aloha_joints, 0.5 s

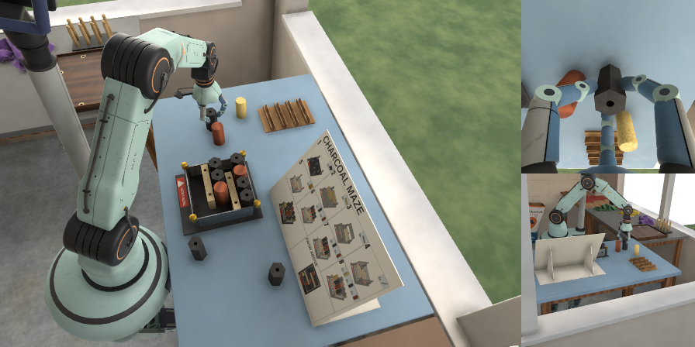R joints -58 30 93 -10 52 3, 264 452 75, 0 0 -100, 48 88 0, 36, tips 0 -24 145, 24 12 146, -24 12 146. Torso joints 238. Base. Camera 231 -367 932, 14 53 -84, 97 -24 1
[-1.018, 0.532, 1.628, -0.175, 0.906, 0.051, 0.26, 0.000, -0.024, 0.145, 0.024, 0.012, 0.146, -0.024, 0.012, 0.146, 0.238, 0.000, 0.000, 0.000]

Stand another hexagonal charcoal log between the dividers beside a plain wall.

[-1.029, 0.387, 1.586, -0.156, 1.088, 0.098, 0.15, 0.000, -0.020, 0.144, 0.013, 0.007, 0.141, -0.014, 0.008, 0.141, 0.238, 0.000, 0.000, 0.000]
